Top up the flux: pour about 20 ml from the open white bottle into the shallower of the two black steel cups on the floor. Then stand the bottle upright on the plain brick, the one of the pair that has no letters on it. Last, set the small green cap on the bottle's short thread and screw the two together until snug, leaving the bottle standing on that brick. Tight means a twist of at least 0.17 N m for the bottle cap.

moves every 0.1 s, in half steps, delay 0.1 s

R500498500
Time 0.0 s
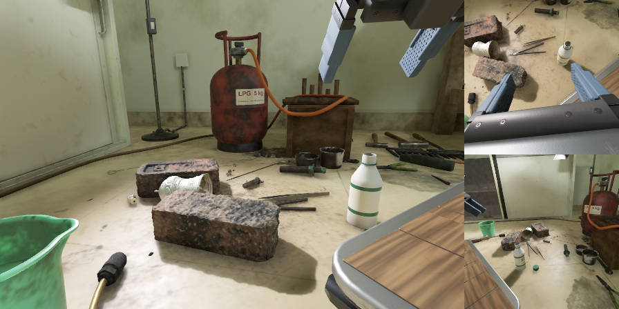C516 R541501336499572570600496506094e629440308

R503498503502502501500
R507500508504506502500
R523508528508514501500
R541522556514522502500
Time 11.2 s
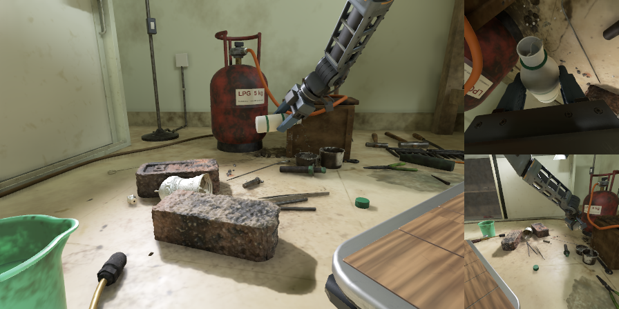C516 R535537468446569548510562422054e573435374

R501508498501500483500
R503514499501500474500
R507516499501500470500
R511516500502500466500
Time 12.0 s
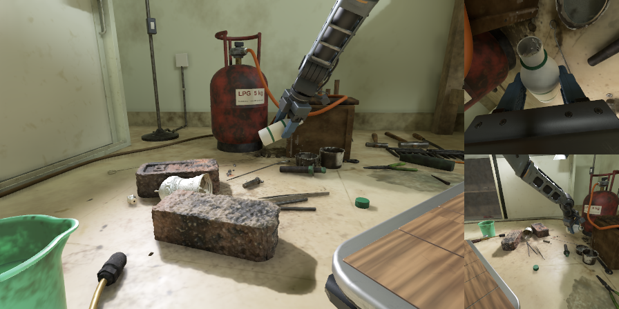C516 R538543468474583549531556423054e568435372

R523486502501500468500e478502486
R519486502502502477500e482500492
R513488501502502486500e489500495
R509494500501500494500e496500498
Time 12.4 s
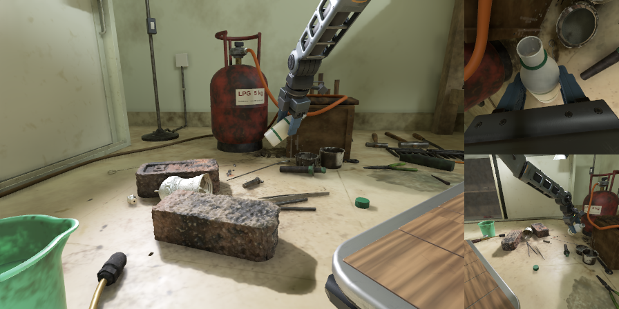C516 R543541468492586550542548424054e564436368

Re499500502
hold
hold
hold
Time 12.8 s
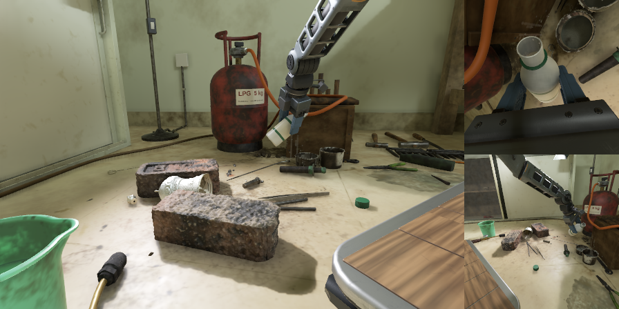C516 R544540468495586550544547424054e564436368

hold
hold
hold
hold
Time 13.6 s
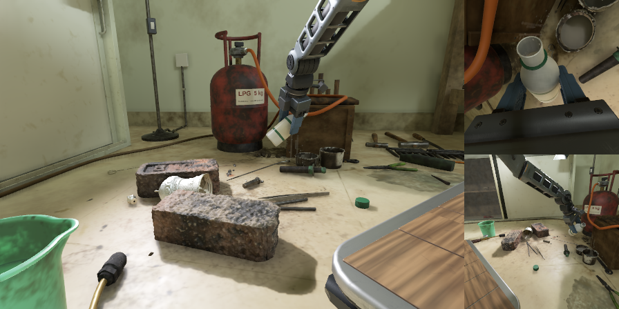C516 R544540468495586550544547424054e564436368

hold
hold
hold
hold
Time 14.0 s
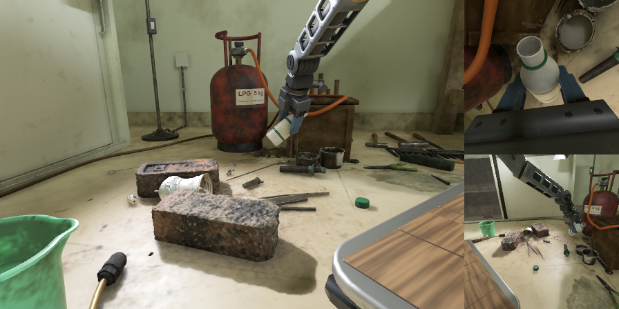C516 R544540468495586550544547424054e564436368

hold
hold
hold
hold
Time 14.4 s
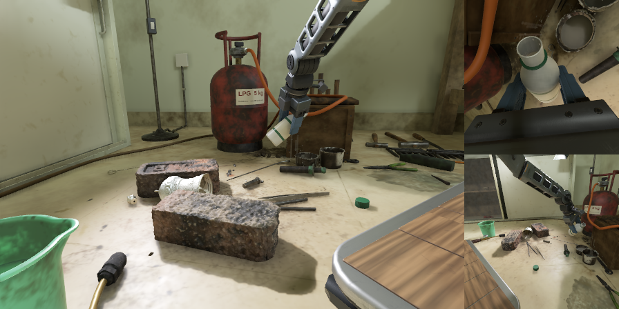C516 R544540468495586550544547424054e564436368

R498486499503496499500
R497476497504490495500
R491466485508482493500
R487460476513474491500
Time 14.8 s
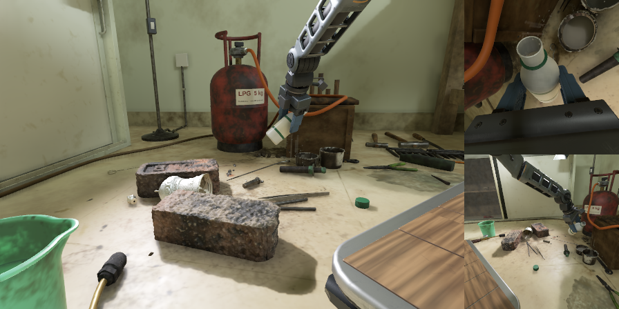C516 R543538468495586551547548426054e564437365

R478458466517470488500
R473460457517468488500
R468462448517468488500
R466468443517468488500
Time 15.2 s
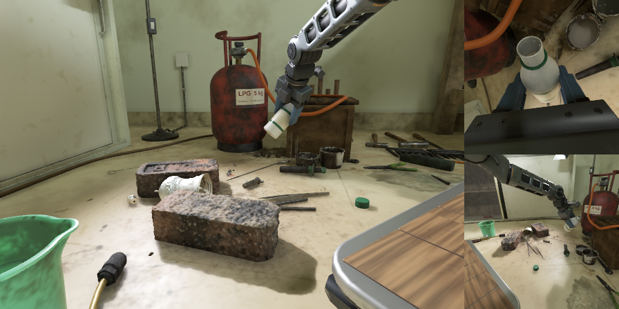C516 R539531461490581559565549443054e570445348

R464472440517468488500
R463474435515468487500
R462476433515468487500
R461480432517468488500
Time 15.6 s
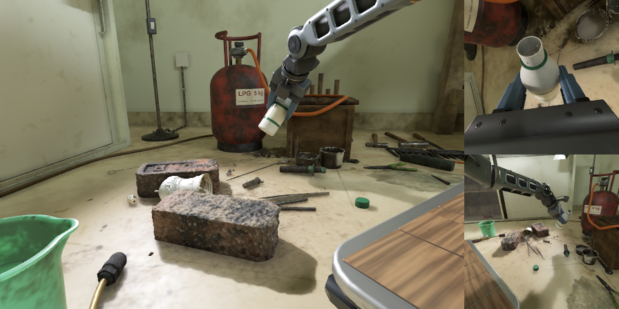C516 R532525448483575564581547466054e579449334

R461482430517468488500
R459484426517468488500
R458486424515470487500
R458486422515470487500
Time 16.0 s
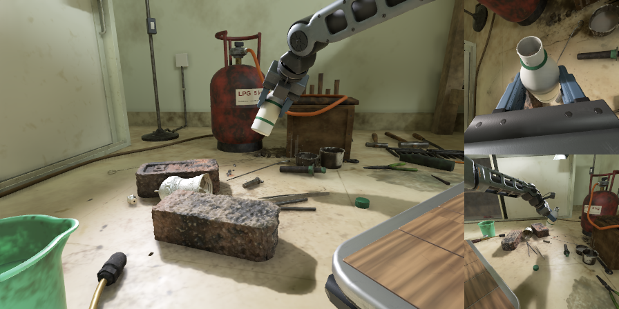C516 R523522432475569568591541492054e589450324

R458488422517468486500
R459490420517468488500
R457492419515468487500
R456496417515468487500
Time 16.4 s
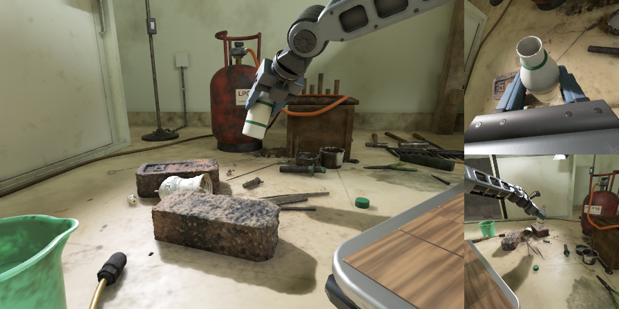C516 R514520415466564569593531518054e596450317

R455498416517468488500
R456500412515468487500
R454502411515470487500
R455508410515470487500
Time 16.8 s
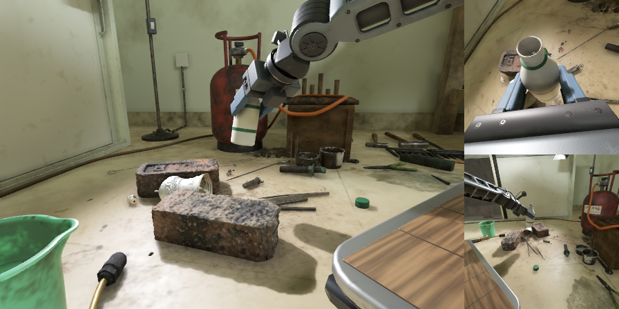C516 R504520397456560567589518543054e601449314

R454514407517468488500
R455520405515470487500
R456530408511478490500
R460540414506488496500
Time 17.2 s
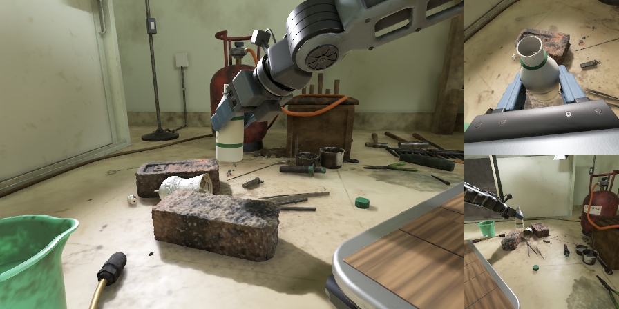C516 R495524377447557562578503563054e602449313

R469548433
R480548456
R492536479
R497520492
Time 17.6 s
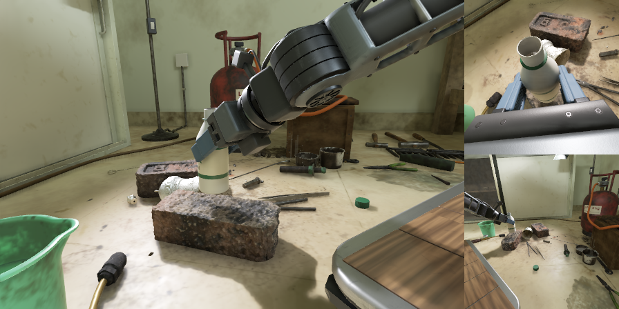C516 R488534362445556561574500567054e595450316

R498506499
R500500500
hold
hold
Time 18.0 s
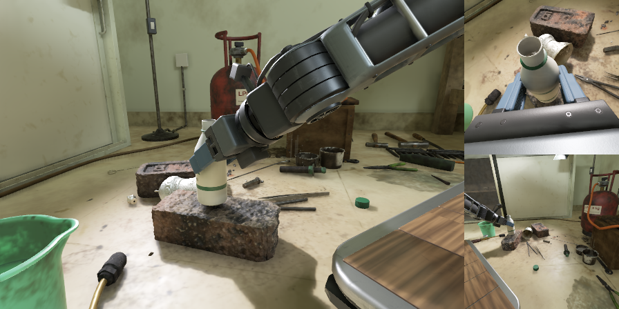C516 R487537361445557561574500567054e592450316

hold
hold
hold
R502494501
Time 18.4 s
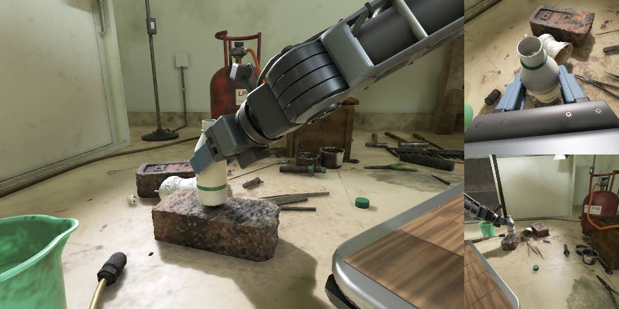C516 R487537361445557561574500567054e592450316

hold
hold
hold
R501498498
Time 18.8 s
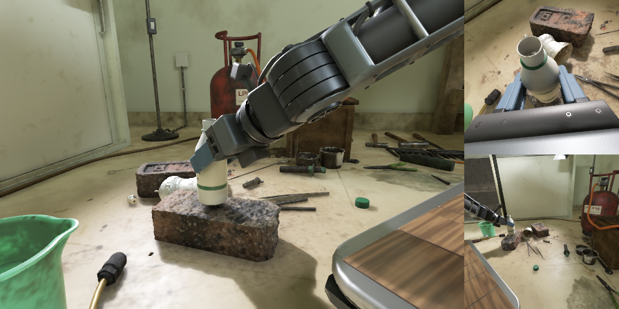C516 R488537361445557561574500567054e593450316

R503502499501500498500
R502506501
R502506501
R503506499
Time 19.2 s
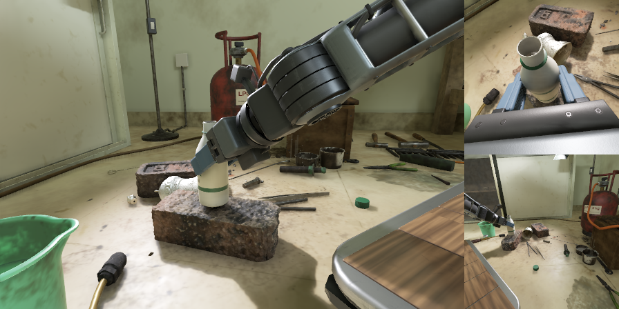C516 R488538361445557561574499567054e592450317

R503506499
R500506500
R500506500
R500496500
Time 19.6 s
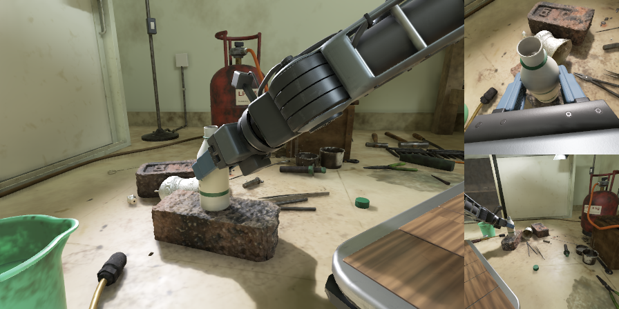C516 R488540362445557561574499567054e591450317

hold
hold
hold
hold
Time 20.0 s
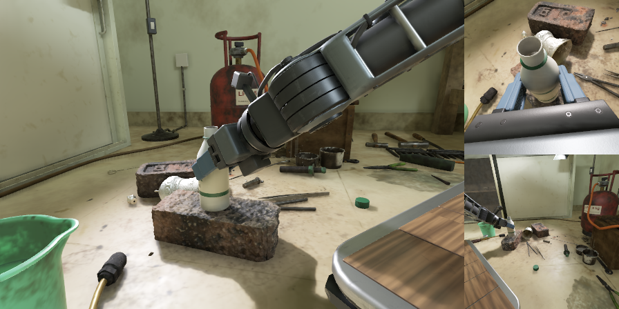C516 R488540362445557561574499567054e591450317

hold
R500496500500500500526
hold
hold
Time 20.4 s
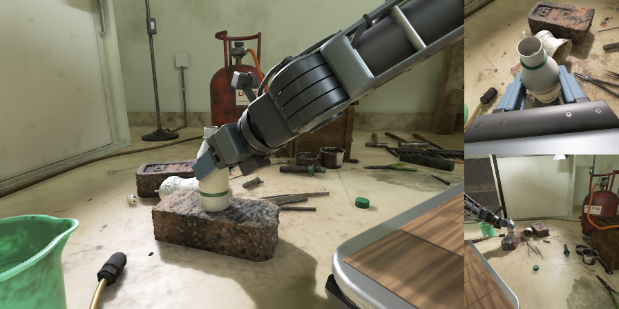C516 R488540362445558561574499567054e591450317

hold
hold
hold
hold
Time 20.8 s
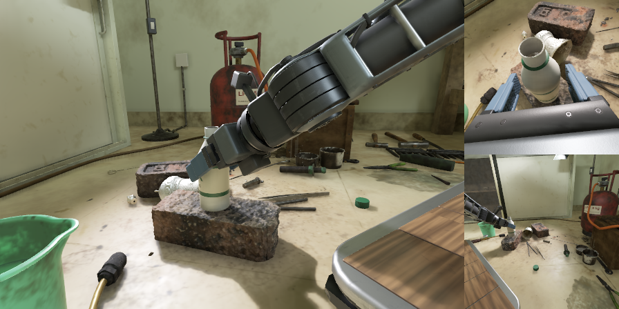C516 R488540362445558561574499567080e591450317

hold
R512494488
R526490477
R554488463
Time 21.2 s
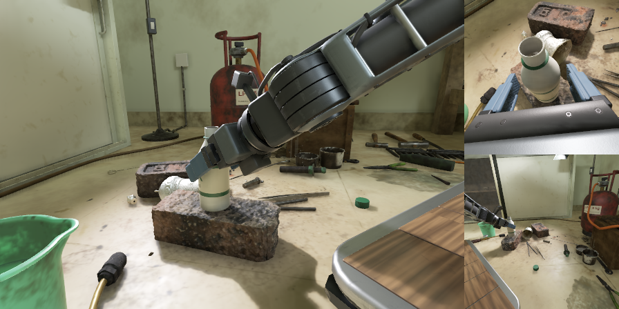C516 R489540361445558561574499567080e592450317

R580486459
R602490474497510501500
R611494497494520499500
R614502521492526499500
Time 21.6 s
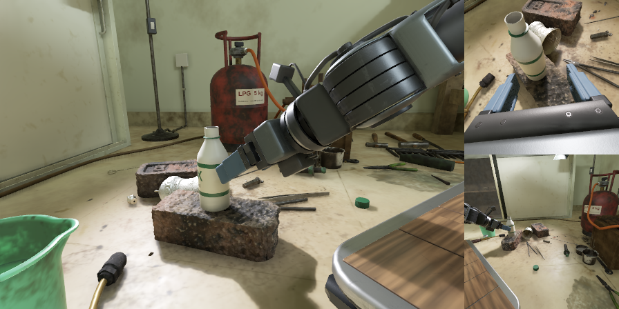C516 R505538354447558562576500565080e607448310

R612508533492528499496
R608510547490532498500
R605510554490532498491
R602512561491532496500
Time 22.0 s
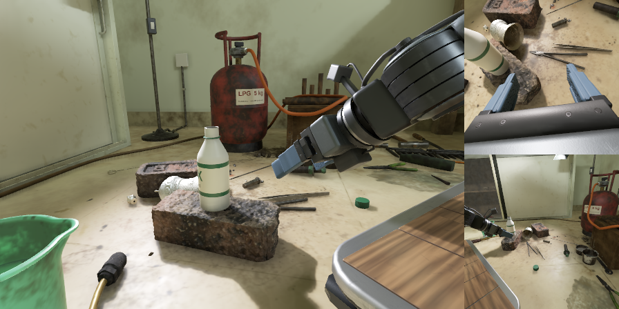C516 R529540360461564567588503548078e618444304

R601514563489532495495
R597514566489534495500
R596518565489534495494
R593524566489536495500
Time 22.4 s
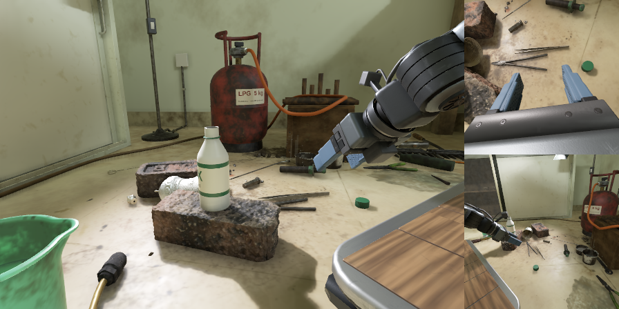C516 R550543374480570569597504525066e622442301

R589530564489536495500
R575540553489532495500
R555546538491526496500
R532540521495516498500
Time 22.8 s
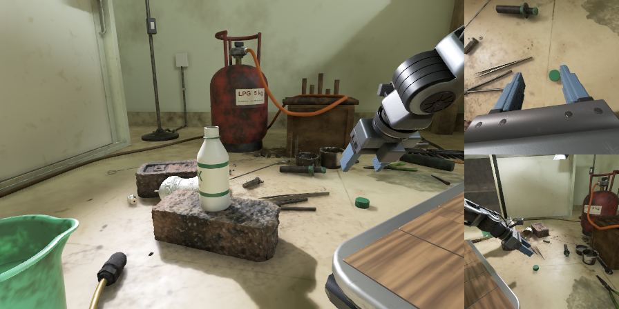C516 R569551388499576565600501500060e618444304

R514528508
R504514502
hold
hold
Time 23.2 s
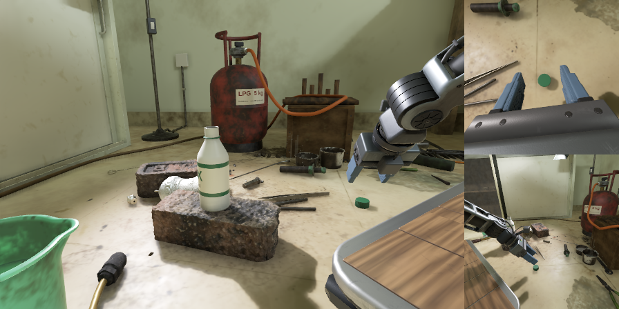C516 R573558391504578563600500493060e612446308

hold
R499504502
R499512506500500500497
R500528509
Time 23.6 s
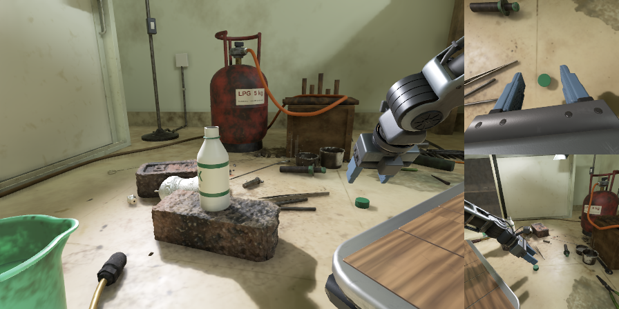C516 R573558391504578563600500493060e612446308

R501540512
R500542509500502500492
R499538506500502500492
R499528502
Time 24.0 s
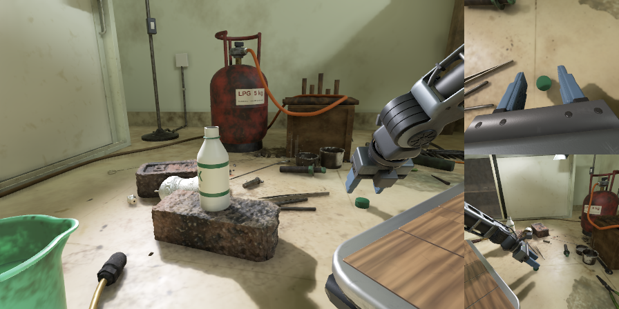C516 R573566393505578563600500493051e604448313

R500520500
R500512500
R500504500
R501500498
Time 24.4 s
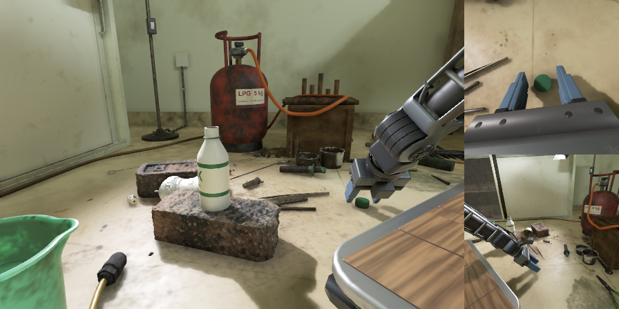C516 R573572393505578563600500492049e599449317

hold
hold
hold
R499500502500500500491
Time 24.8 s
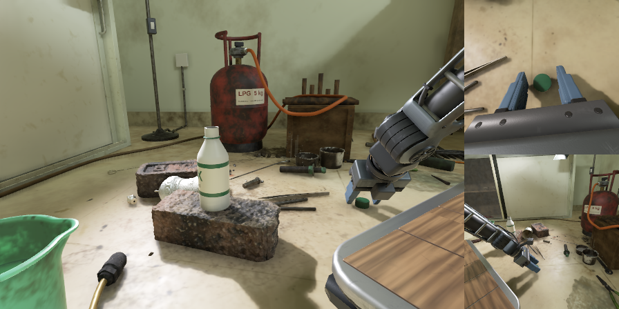C516 R573572393505578563600500492049e599449318

R499500502500500500476
hold
R500498500
hold
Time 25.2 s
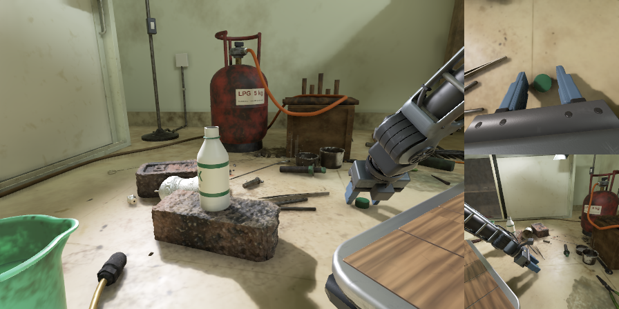C516 R573572393505578563600500492044e598449318

hold
hold
hold
R500496500500500500494
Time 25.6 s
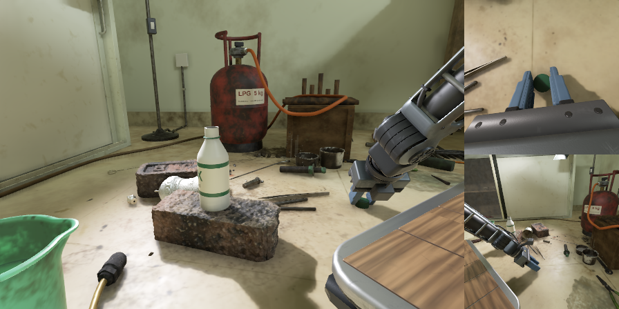C516 R573572393505578563600500492029e598449318

hold
hold
R500498500
hold
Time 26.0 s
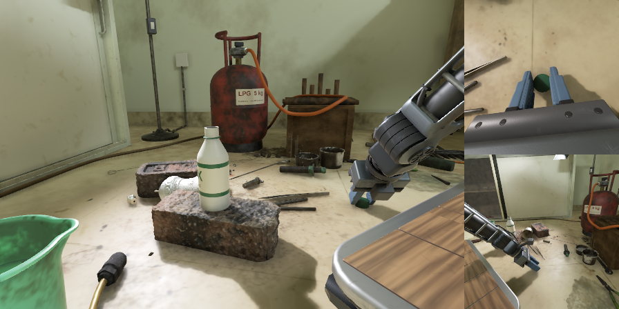C516 R573572393505578563600500492029e598449318

hold
R498482499
R497464497
R491438491500494500500
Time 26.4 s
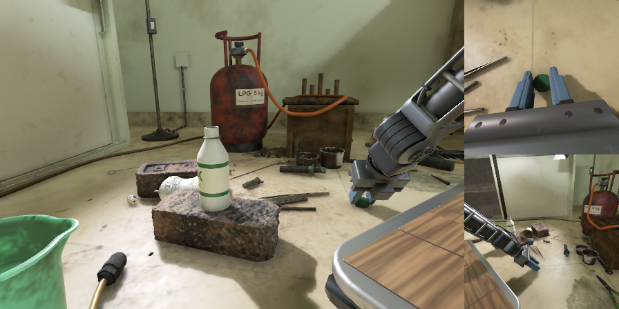C516 R573571393505578563600500492029e599449317

R482416487502490501500
R469404477502486501500
R456402471500482500500
R448406465500478500500
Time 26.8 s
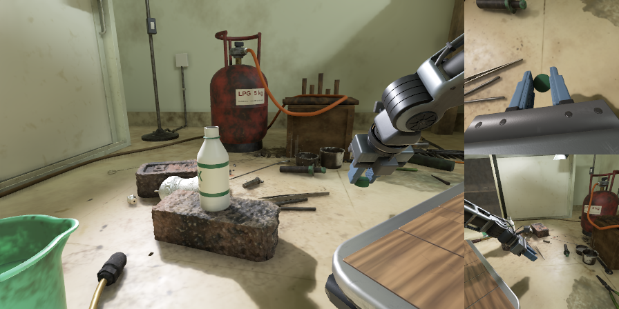C516 R569556390501578563600500498029e613446307

R440412462499476502500
R433418459500476500500
R428424456500476500500
R424430455502476501500
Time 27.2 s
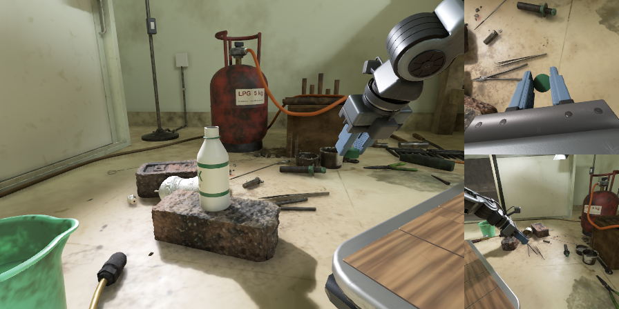C516 R557537382491578562599500515029e625441303

R420436453502476501500
R417440451500474500500
R414444452500474500500
R411450453499474502500
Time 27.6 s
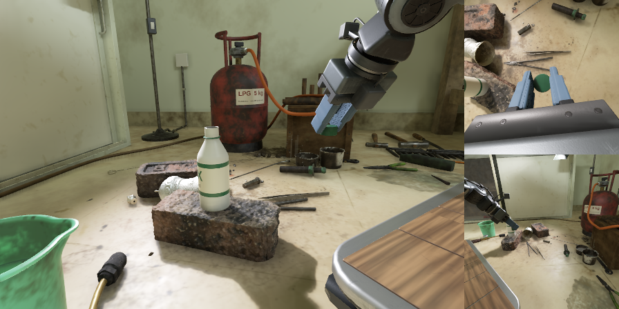C516 R540523372479578560594500533029e628440304

R410454453499472502500
R405460453500472500500e469516519
R401466457500470500500e458518520
R396476462500470500500
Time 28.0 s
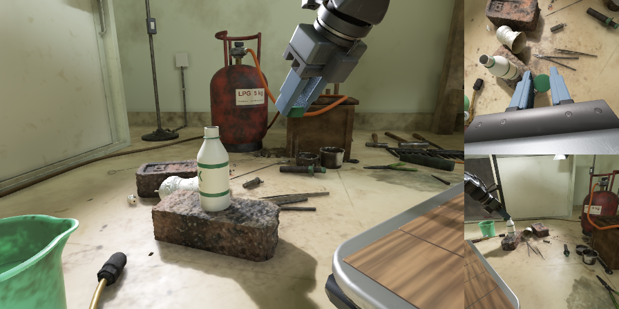C516 R520514361468578554586500551029e623442309

R398488469499470502500
R412504486499474502500
R431514502500482500500
R459514508500490500500
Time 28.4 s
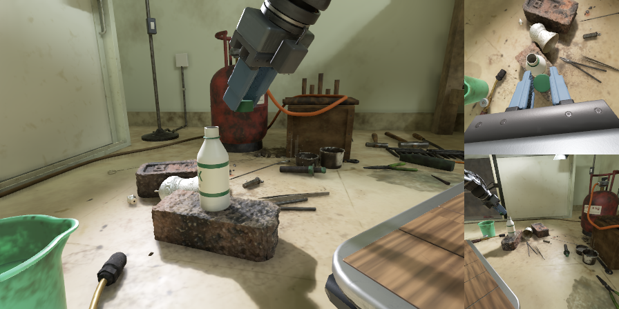C516 R499511355457578546573500568029e612447314

R481508507
R496504505
hold
hold
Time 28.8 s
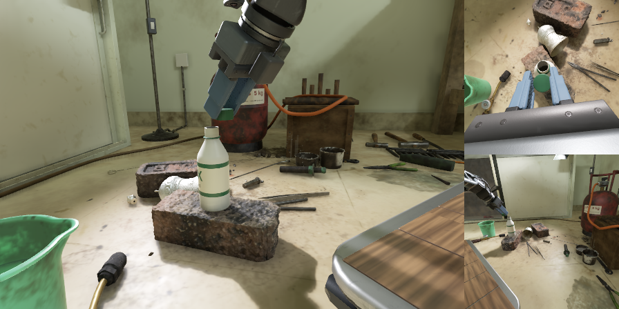C516 R493514356455578544570500571029e606448316

hold
R495504506
R490512513
R490512513
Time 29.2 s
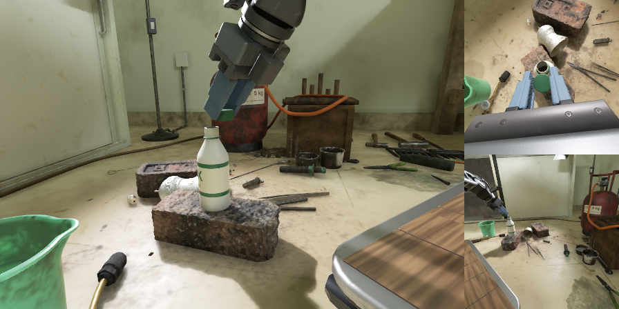C516 R493515357455578544570500571029e606448316

R494508508
R498502505
R499498502
hold
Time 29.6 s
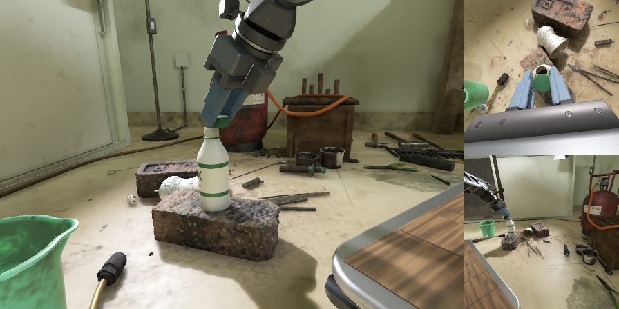C516 R491517359455578544570500571029e603449317

hold
R493498506
R489498510
R485498513
